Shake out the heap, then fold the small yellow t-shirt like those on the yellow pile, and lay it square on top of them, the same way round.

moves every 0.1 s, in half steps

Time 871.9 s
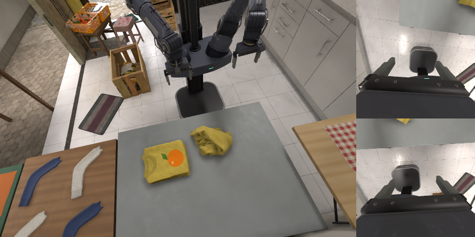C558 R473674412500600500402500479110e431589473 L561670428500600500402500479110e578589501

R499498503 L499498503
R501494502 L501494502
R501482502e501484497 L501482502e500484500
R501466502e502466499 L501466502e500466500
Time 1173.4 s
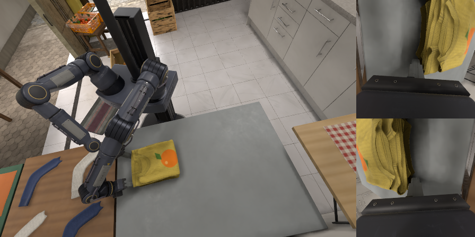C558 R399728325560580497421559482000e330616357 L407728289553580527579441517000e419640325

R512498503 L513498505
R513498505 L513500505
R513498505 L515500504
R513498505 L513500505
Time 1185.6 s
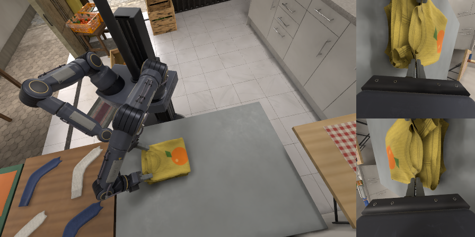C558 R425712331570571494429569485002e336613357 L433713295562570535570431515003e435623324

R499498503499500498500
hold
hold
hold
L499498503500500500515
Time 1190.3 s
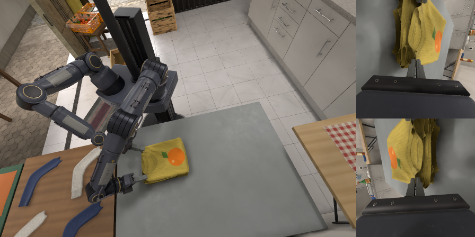C558 R419713330576564495436575486002e326618357 L427713294567565536565425514002e427629324

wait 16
R499500503 L499500503501500497500
R499502503501500497500 L498502501
R499504503 L498506501501500497500
R498506501501500497500 L499506503
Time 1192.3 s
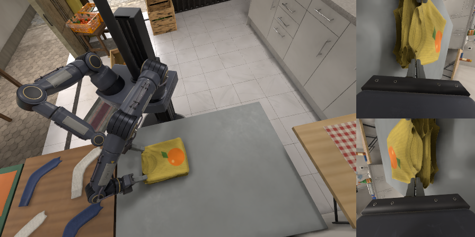C558 R419713330577563496437576486002e325620357 L426713294568564536564424514002e426631324

R498508501501500497500 L499506503500500496500
R498508501500500496500 L499506503
R498504501
R498502501 L500502500499500498500
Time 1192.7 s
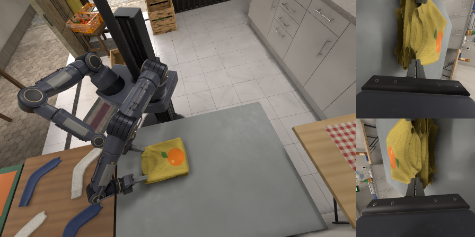C558 R419715330578562496438577486002e323623357 L426715294570562536562423513002e424633324

hold
L499500503
hold
hold
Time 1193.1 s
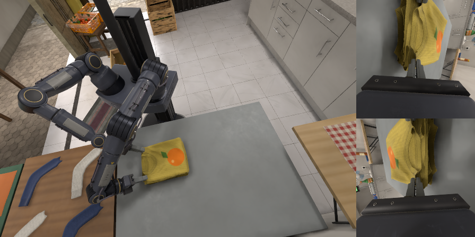C558 R419715329578562496438577486002e323623357 L426715294570562536561422513002e424633324

R503498503502500499512 L503496503500500500512
R506496504 L506494504
R504496505
R502496504
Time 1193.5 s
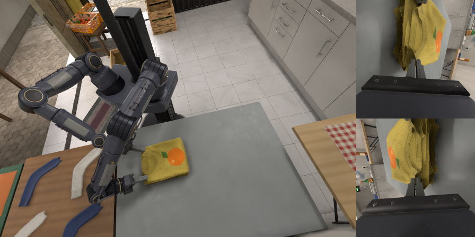C558 R420715330579562496438578487003e324623357 L427715294570562536562422513010e425633324

L501498502
hold
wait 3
L499498503
R496498500 L496498502
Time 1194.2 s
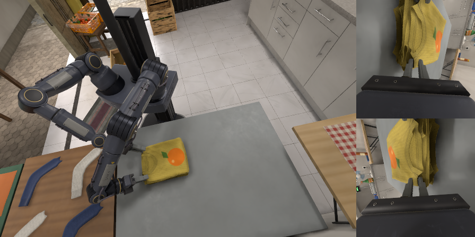C558 R420714330579562496439578487014e324623357 L427715294570562536561422513014e425633324

R489498500 L489498500
R484500498498500501500 L484498498
R479500498 L479498498
R479498498 L479498498501500502500
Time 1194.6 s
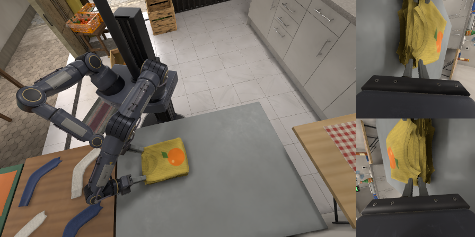C558 R416715329578562496438577486014e322622357 L423715293570562536562422513014e423634324

R481498497 L482498499
R486500498499500503500 L487498499499500503500
R486500498 L488500499
R489498500499500503500 L491498500499500503500
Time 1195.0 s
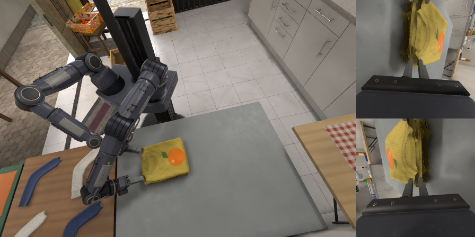C558 R413715328578563496437577486014e321621358 L420715293569563536563423513014e421636324

R492496501500500504500 L491498500498500505500
R494488501498500510500 L494488501498500510500
R494478501496500515500 L494478501496500515500
R496468500497500517500 L495466502497500517500
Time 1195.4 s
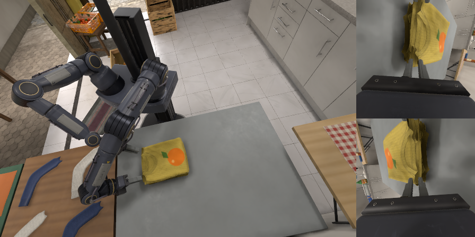C558 R411713328574567495433573485014e324615360 L419713292565567535567428514014e423632324

R496460502497500517500 L494460501497500517500
R496462500496500515500 L496462502498500514500
R496470502498500510500 L498472501498500510500
R498482501498500505500 L499482503498500505500
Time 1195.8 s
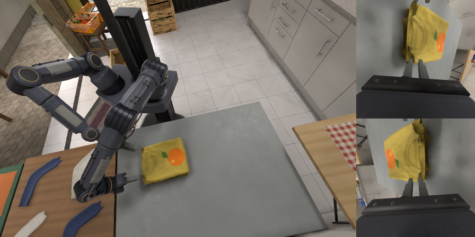C558 R411705328566574493426565484014e332602364 L418705292557575534575435516014e428623325

hold
hold
hold
hold
R500488504500500504505 L501488502499500503505
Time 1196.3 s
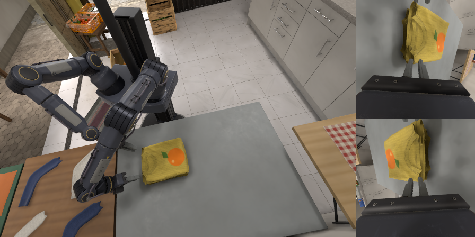C558 R411705328566575493425564483014e332601364 L418705292557575533575436516014e428622325

R501476506500500509513 L502474504497500508513
R503460512498500514500 L504458505498498514500
R504452514497500517514 L507448506497498517514
R505448515496500519500 L510446507496500519500e551450512
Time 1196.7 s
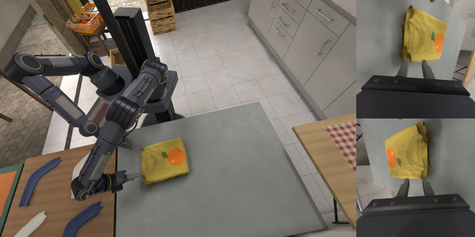C558 R411698329559580492420557483036e340591370 L419698293550580532580442518036e434614327

R505446515496500519508 L510444509496500519508
R508446518496500519500 L511446510496500519500
R508448518495500518507 L511448510495500518507
R511448519497500517500 L514448511497500517500
